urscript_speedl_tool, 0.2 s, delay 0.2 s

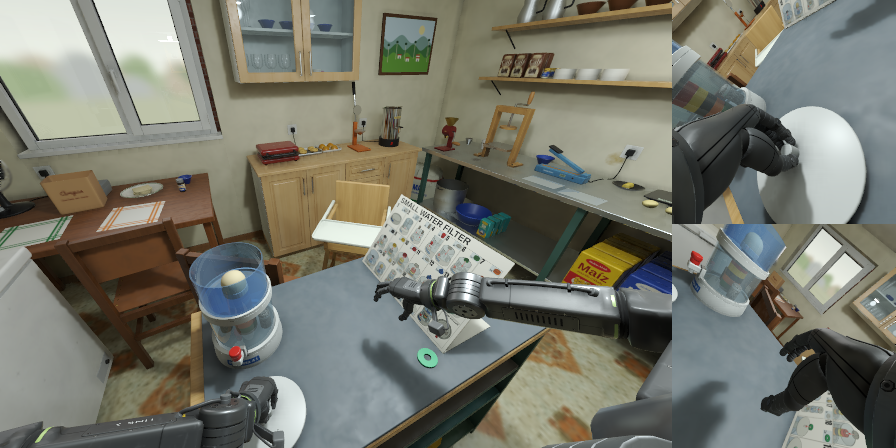R 136 512 421, -23 95 20, -72 -31 62, 61, tips 12 2 104, 20 76 106, 5 76 105, -8 34 56, -18 33 50. L -146 621 240, 0 100 0, -7 0 -100, 10, tips 13 -26 105, 21 -48 105, 5 -49 105, -8 -33 51, -18 -33 46. Base. Head -26 32. Camera 669, 0 53 85, 100 0 0

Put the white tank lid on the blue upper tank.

speedl(in_tool([0.000, 0.000, 0.000, 0.00, 0.00, 0.00]), a=5) # right
rq_move(63) # right
set_thumb([0.000, 0.000, 0.000]) # right
set_index([0.000, 0.000, 0.000]) # right
set_middle([0.000, 0.000, 0.000]) # right
set_ring([0.000, 0.000, 0.000]) # right
set_little([0.000, 0.000, 0.000]) # right
speedl(in_tool([-0.003, -0.001, -0.219, 0.00, 0.00, 0.00]), a=5) # left
rq_move(255) # left
set_thumb([0.000, -0.007, -0.001]) # left
set_index([-0.006, 0.005, -0.002]) # left
set_middle([0.002, 0.005, -0.004]) # left
set_ring([0.000, -0.002, -0.006]) # left
set_little([-0.002, -0.006, -0.006]) # left
set_base([0.000, 0.000, 0.00])
set_head([0.00, 0.00])
